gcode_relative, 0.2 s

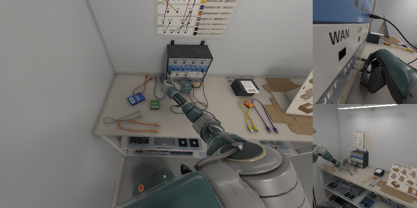R 571 -461 21, 33 -52 -79, -44 -82 35, 0, tips 17 35 106, 20 54 108, 6 45 64, -10 42 57, -22 42 51. Base. Camera 120 -31 634, 53 -21 -82, -37 -93 0

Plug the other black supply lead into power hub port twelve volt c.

G91 G1 X2.0 Y0.0 Z1.8 A0.0 B-0.2 C-0.3 S0.0
M100 (thumb) 1.5 1.3 0.1
M100 (index) 0.5 -1.4 -0.8
M100 (middle) 0.0 0.9 -1.0
